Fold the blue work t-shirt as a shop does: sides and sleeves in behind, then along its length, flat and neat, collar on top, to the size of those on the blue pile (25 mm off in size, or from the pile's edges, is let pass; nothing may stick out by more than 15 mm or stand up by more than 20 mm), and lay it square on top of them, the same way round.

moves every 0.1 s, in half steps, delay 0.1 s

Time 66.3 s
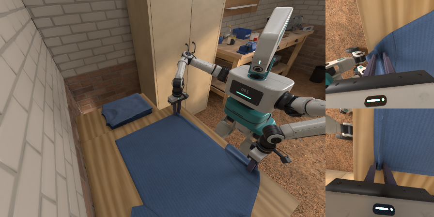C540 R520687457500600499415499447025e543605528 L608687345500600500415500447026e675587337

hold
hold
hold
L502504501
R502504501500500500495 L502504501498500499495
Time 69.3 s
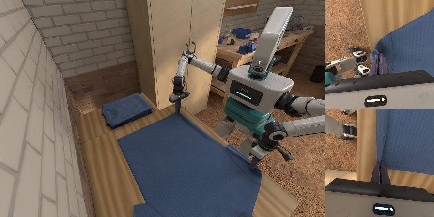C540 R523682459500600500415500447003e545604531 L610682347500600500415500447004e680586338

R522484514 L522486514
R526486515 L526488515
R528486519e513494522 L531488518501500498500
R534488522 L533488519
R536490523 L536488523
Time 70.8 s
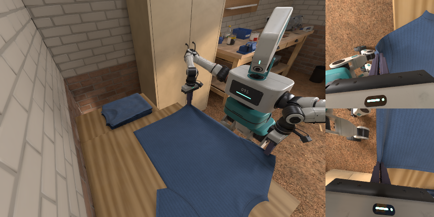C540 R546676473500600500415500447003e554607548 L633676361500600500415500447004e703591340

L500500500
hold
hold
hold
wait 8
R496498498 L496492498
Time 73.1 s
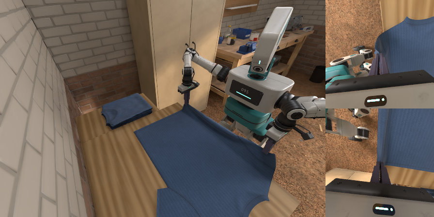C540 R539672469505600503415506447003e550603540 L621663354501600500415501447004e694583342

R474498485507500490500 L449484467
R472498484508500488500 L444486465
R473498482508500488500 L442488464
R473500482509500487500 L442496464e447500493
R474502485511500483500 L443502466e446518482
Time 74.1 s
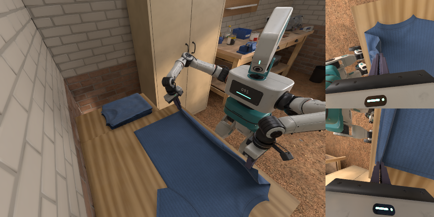C540 R525675460534591521422540452003e539604510 L592666335506600504415508447004e662589337

R484516492509500487500 L469534482503500495500
R488516492508500488500 L474534485503500495500
R490514493508500488500 L476534486503500495500
R491514495507500490500 L480534487502500496500
R493514496506500492500 L483532489502500496500
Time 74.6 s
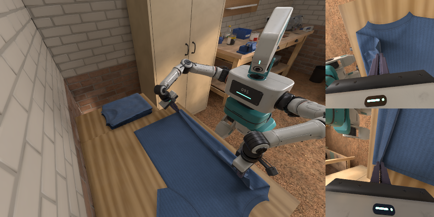C540 R521679458545585528428553455003e537610497 L585676331512599507416514448004e650595337

R495512497504498493500 L488528492502500496500e478526495
R497510496504498493500 L490526493502500496500e484530492
R496508498505500496500 L492522494e488528492
R498508499504500497500 L495518497501500498500e492522494
R498504499501500498500
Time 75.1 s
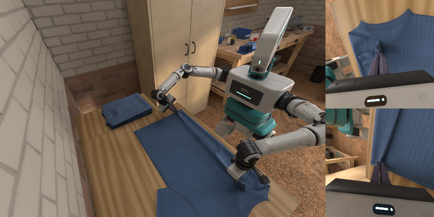C540 R520682457549581531431558457003e537615491 L582683329515599509416517448004e645602335

L500502500
hold
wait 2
R502500501500500500515 L500500500500500500518
hold
R500500500
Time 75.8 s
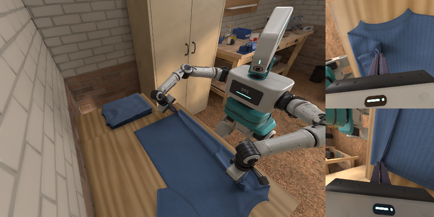C540 R520682457549581531431558457003e537615491 L582683329515599509416517448004e645602335

hold
hold
hold
R496502498 L498500499
R491504495499500502500 L495496497499500502500
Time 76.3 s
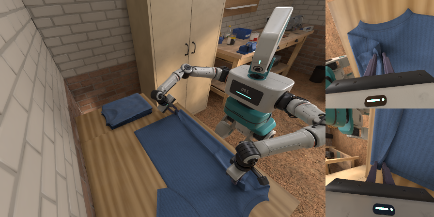C540 R520682457549581531431558457018e537615491 L582683329515599509417517448022e645602335

R487504491497500505500 L491494495498500504504
R483504489495500506500 L489490495497500505500
R480504487494500508500 L488488494496500507507
R474504485494500512500 L488486492496500507500
R471500483492500516500 L490482493495500509510
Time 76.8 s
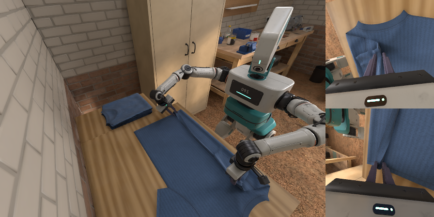C540 R516683454545585528428553455018e537615489 L580681328510599507416512447029e646601335

R469496482489500517500 L491478495494500508500
R467490481488500519507 L495472497494500508504
R464482477487500520500 L495468497495500511500
R464472477486500522514e509466518 L497464496495500509505
R466466478486500524500 L498460499497500505500
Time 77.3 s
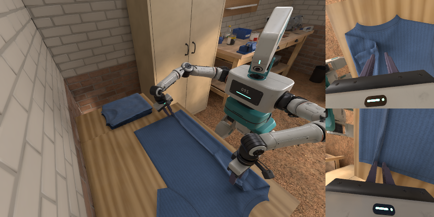C540 R507680449529594519421534450032e538609491 L578673326502600501415502447042e651597336

R467460481486500524507 L502454501498500504503
R469450482485500521500 L505448503
R472442481486500520506 L509446505500500500503
R475438483488500519500 L510448507
R480442487492500516505 L510454507e506488505
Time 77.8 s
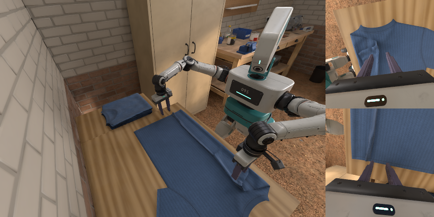C540 R498667443509599505416510447045e541600498 L579660327499600500415500447048e654591338

R482450491493500514500 L509460505e504490505
R488466492493500510500 L507472504e503492504
R495484497
L500498500500500500503
hold
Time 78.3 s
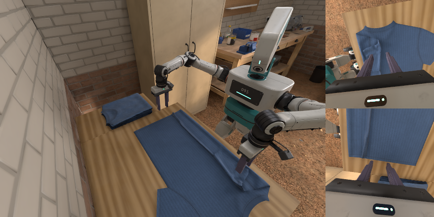C540 R495657441500600500415500447050e542597499 L581652328500600500415500447048e655590338

hold
hold
hold
hold
hold
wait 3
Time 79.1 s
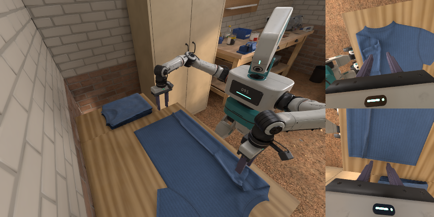C540 R495657441500600500415500447050e542597499 L581652328500600500415500447051e655590338

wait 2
L502498496
L506496492500498500500
L513492488502496501500
L519490485504494502500e521494497
L524486483505494503500e528490498
L530482481504494505500e532490498
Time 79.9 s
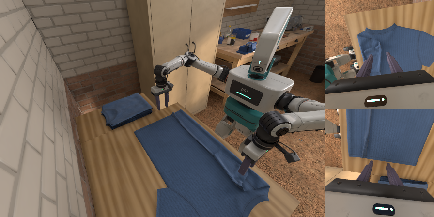C540 R495657441500600500415500447050e542597499 L584650325499600502417500444051e659588338

L534482477506492505500e539492498
L540482475508490506500e543494495
L545480473510490507500e547494495
L550480476512490508500e554496496
L551480479513490509500e557500498
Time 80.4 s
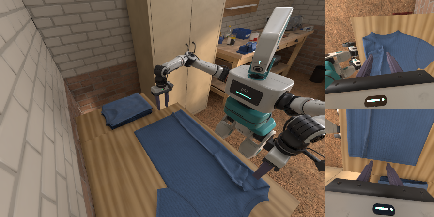C540 R495657441500600500415500447050e542597499 L595645319492599509422499438051e673587337

L553482480516488513500e562504498
L556484482518488514500e566510498
L556488486521490515500e566516498
L553490493524490519500e568522499
L550494499525492522500e570528500
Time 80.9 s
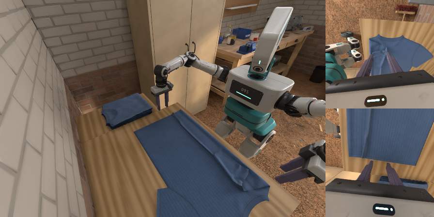C540 R495657441500600500415500447050e542597499 L610641314476594524429500430051e691591336

L546496503528494525500e568536499
L538498508529496526500e564544499
L530500515532498530500e557552498
L522500523533500532500e550560494
L513498527536502536500e547566497
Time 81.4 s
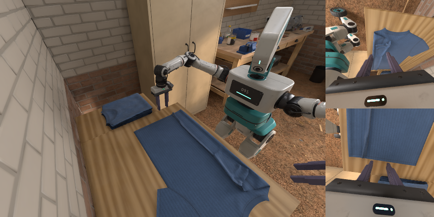C540 R495657441500600500415500447050e542597499 L620640317451574546432501427051e709604336

L503496533537506537500e531574491
L494492538539510538500e519578489
R500500500 L485488542541510539500e510580489
L476484544544510536500e498590486
L460478543553510529500e480598483
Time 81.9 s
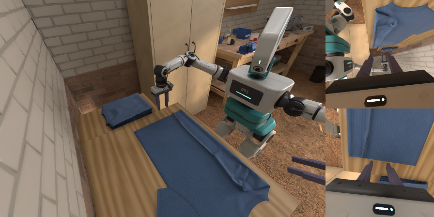C540 R495657441500600500415500447050e542597499 L619638325436536568428501431051e714621334

L448474541563510517500e460598482
L435468543569516506500e438590480
L427464546567524496500e421582482
L423468546554526491500e412564484
L422482543529522492500e412538487
